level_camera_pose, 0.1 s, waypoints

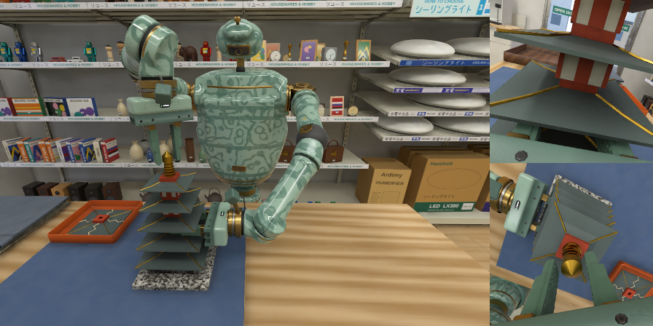R -163 162 460, 0 100 1, -80 0 -60, 31. L -159 326 459, -100 0 3, 3 0 100, 45. Base. Camera 459, 0 36 93, 100 0 0
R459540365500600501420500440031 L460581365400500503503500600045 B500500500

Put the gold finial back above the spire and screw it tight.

R459541365500600500463500407031 L460582365400500503503500600035
